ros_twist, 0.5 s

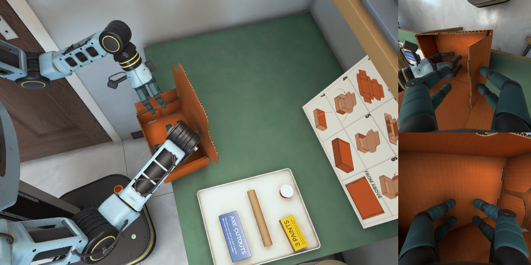R 476 -5 26, 2 42 -91, 3 91 42, 30, tips 19 -23 131, 19 23 131, -19 23 131, -19 -23 131. L 449 93 136, 17 -45 -88, 9 89 -44, 50, tips 19 33 131, 19 -33 131, -19 -33 131, -19 33 131. Base. Camera 411 -405 901, 14 41 -90, 92 -40 -4

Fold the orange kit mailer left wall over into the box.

right_twist: {linear: {x: 0.000, y: 0.000, z: 0.000}, angular: {x: 0.00, y: 0.00, z: 0.00}}
right_gripper: {position: 0.038}
right_thumb: {thumb_x: 0.000, thumb_y: 0.000, thumb_z: 0.000}
right_index: {index_x: 0.000, index_y: 0.000, index_z: 0.000}
right_middle: {middle_x: 0.000, middle_y: 0.000, middle_z: 0.000}
right_ring: {ring_x: 0.000, ring_y: -0.002, ring_z: 0.001}
left_twist: {linear: {x: -0.003, y: -0.059, z: -0.059}, angular: {x: 0.10, y: -0.01, z: 0.00}}
left_gripper: {position: 0.050}
left_thumb: {thumb_x: 0.000, thumb_y: 0.000, thumb_z: 0.000}
left_index: {index_x: 0.000, index_y: 0.000, index_z: 0.000}
left_middle: {middle_x: 0.000, middle_y: 0.000, middle_z: 0.000}
left_ring: {ring_x: 0.000, ring_y: 0.000, ring_z: 0.000}
cmd_vel: {linear: {x: 0.000, y: 0.000}, angular: {z: 0.000}}
